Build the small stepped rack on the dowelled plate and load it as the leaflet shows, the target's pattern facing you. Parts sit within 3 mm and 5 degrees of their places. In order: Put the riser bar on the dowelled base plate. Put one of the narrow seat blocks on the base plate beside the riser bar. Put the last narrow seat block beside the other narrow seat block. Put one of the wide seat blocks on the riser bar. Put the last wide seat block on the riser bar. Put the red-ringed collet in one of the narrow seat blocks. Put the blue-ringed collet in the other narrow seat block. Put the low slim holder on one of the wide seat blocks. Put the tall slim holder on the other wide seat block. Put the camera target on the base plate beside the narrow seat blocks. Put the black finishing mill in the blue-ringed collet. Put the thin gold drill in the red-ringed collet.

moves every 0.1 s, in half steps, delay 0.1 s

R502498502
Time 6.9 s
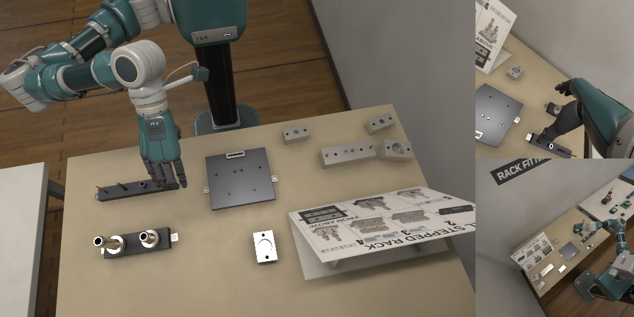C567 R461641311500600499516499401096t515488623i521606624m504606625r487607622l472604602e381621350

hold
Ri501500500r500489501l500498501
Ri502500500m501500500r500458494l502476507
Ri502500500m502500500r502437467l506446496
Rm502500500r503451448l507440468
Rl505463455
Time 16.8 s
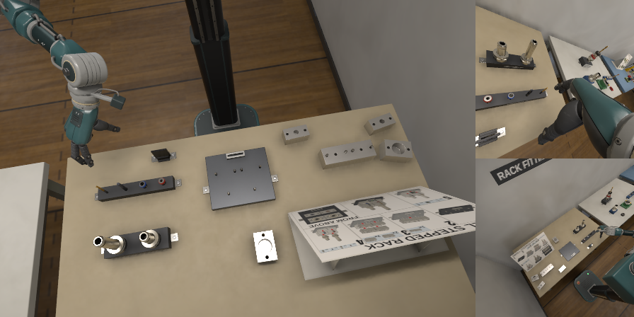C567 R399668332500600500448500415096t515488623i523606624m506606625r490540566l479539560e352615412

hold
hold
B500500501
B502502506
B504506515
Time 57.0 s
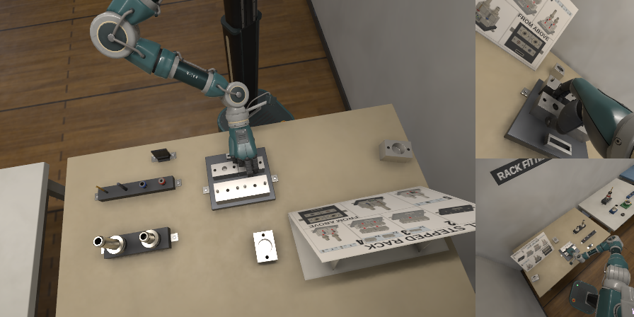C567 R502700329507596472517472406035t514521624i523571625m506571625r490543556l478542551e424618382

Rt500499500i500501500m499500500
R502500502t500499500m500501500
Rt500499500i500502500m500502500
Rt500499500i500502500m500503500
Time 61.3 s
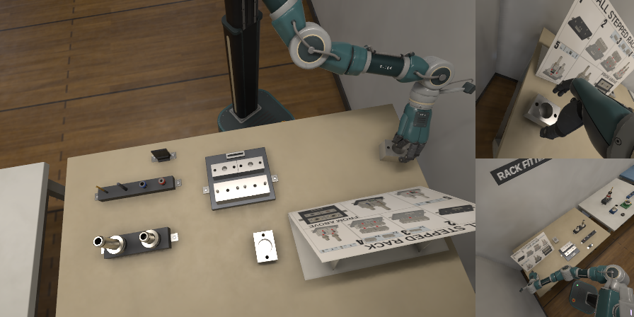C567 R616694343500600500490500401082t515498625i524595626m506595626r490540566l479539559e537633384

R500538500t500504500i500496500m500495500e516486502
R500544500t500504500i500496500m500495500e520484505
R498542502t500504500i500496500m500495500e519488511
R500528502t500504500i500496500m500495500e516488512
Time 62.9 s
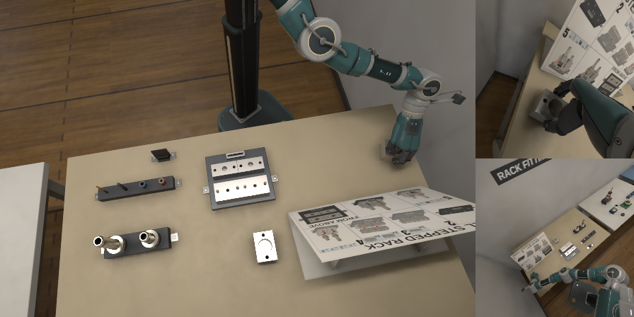C567 R617705343500600500489500401050t515514625i524579626m507579625r490540563l479539557e541630386

R500480502r500500497l500500498
R488466498m500479494r500500497l500500498e476498466
R467454491r500500497l500500498e446506450
R438448483500498500500
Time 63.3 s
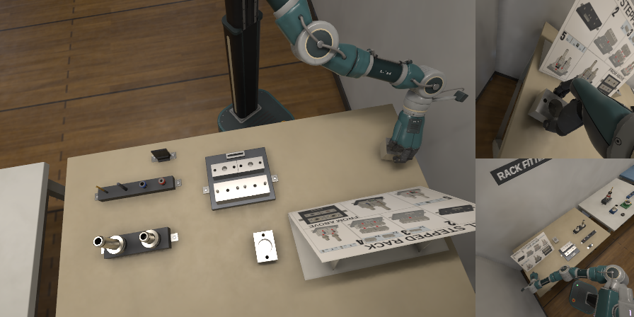C567 R616701343500600500489500401050t516514625i523578625m506578625r490540560l479539554e539630383

R412446478500496498500r500501498l500501498
R398450476500494500500
R394456475500492500500
R396460475502492500500r499501499l500501499e388500450
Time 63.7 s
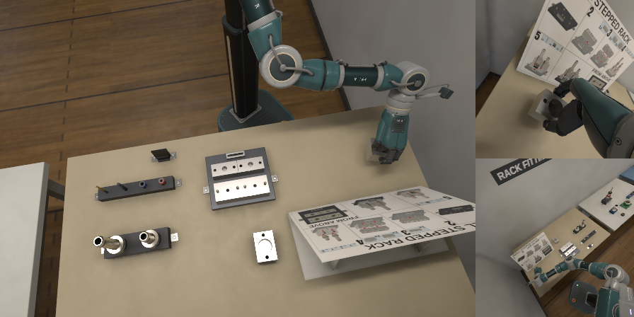C567 R598692338500600499492500400050t516514625i524578625m507578625r491541558l479540552e519635370

R395462473502492500500e389492454
R393466473500492502500e388486462
R393468473500492502500r500501499l500501499e389480468
R392472475500492500500e388474474
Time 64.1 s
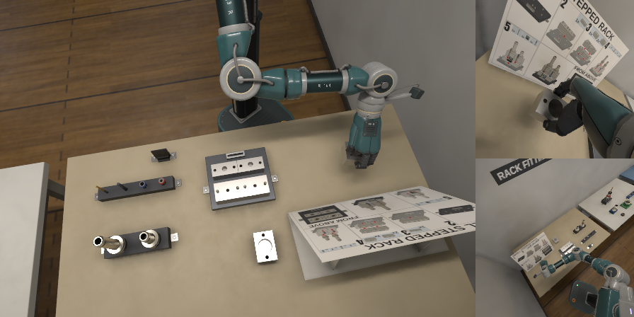C567 R577685332500600500498500400050t516514625i524578625m507578625r490542557l478541551e496634361

R393472473500492500500e388468480
R390476475500492500500e387462488
R392476475500492500500e388456492
R390480475500492500500e391450499
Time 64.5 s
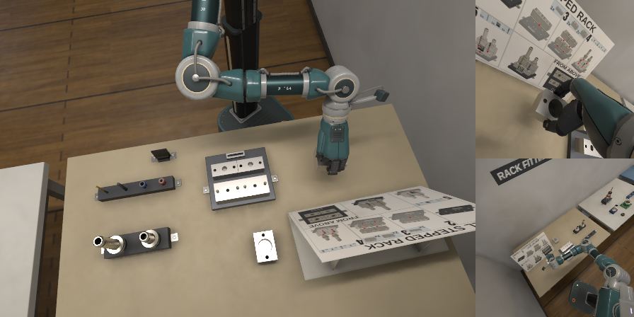C567 R555680327501600500503500400050t516514625i524578625m507578625r490542556l478542551e473628357

R391482473500494500500e393442503
R391484473500494500500e396432508
R390486475500492500500
R390488475500492502500
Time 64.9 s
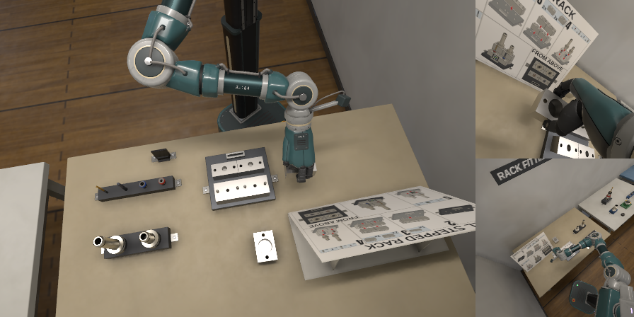C567 R532678321501600500509500400050t516514625i524578625m507578625r490542556l478542551e451617358

R390490475500492502500
R390494475500492500500
R388496474500492500500
R389500472500494500500
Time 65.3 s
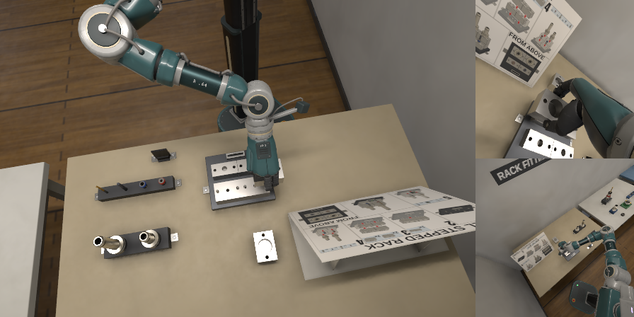C567 R510677315500600500515500401050t516514625i524578625m507578625r490542556l478542551e433601362

R391506473500494500500
R402514478
R422520483
R451520491
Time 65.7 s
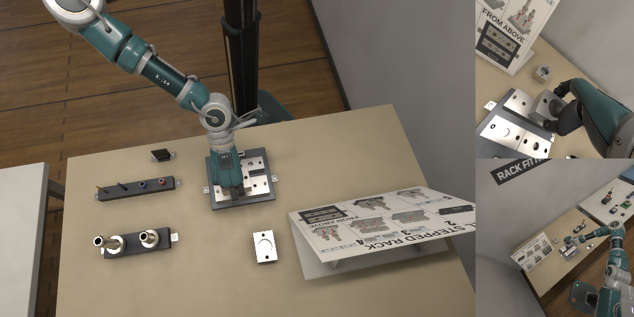C567 R489679309500600500518500402050t516514625i524578625m507578625r490542556l478542551e425585367

R478514497
R496506501
hold
R501498504
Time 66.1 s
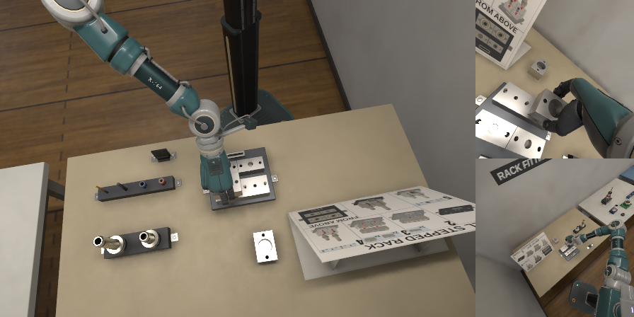C567 R485683308500600500518500402050t516514625i524578625m507578625r490542556l478542551e424583367

hold
hold
hold
hold
R501496504
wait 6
R499496504
R499500504500500502500
R499504504499500504500
R499506504
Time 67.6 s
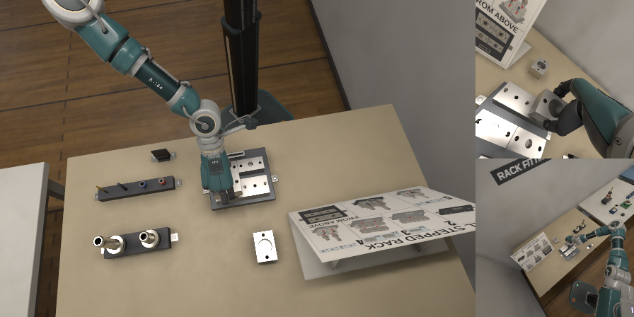C567 R485683308500600500518500402050t516514625i524578625m507578625r490542556l478542551e424584367

R499506504500500502500
R499506504t504540488i499480496m499479493r500501500
R502506502
R502504502
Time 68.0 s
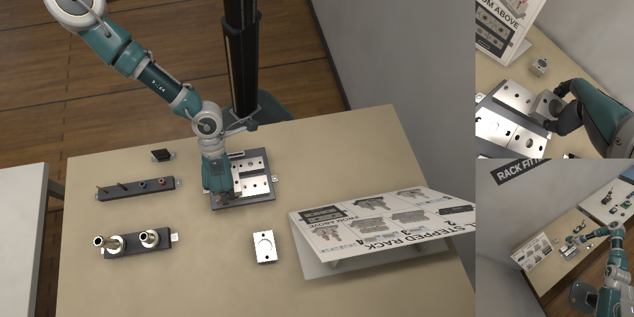C567 R485685308498600500518501402050t516514625i524578625m507578625r490543556l478542551e425586367

R501506504
R501506504
R499506504
R499506504
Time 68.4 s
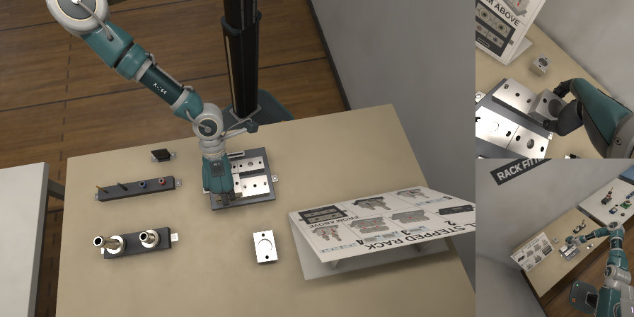C567 R485687308498600500518500402050t516514625i524578625m507578625r490543556l478542550e425587367

R501506504
R501506504
R499506504
R499510504
